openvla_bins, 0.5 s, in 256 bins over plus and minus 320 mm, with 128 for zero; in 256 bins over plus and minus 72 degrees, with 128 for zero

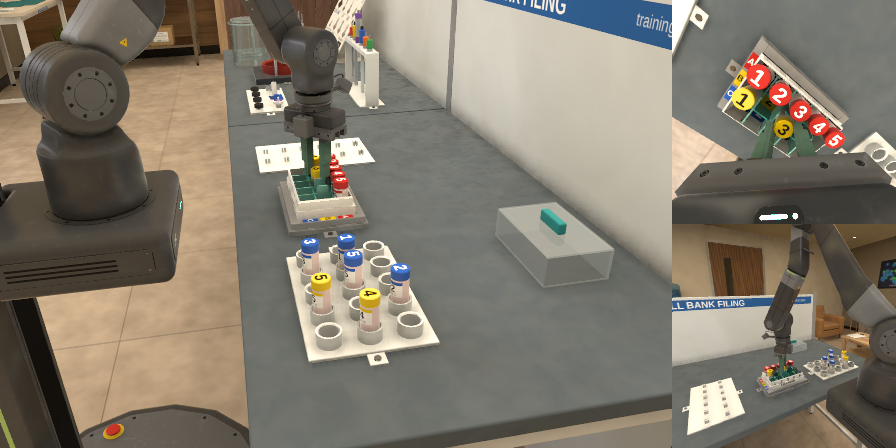R -36 -105 1123, 3 89 46, 82 24 -52, 26. Base. Camera 502, -3 -89 -46

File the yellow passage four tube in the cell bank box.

128 127 127 128 128 128 96 128 128 128
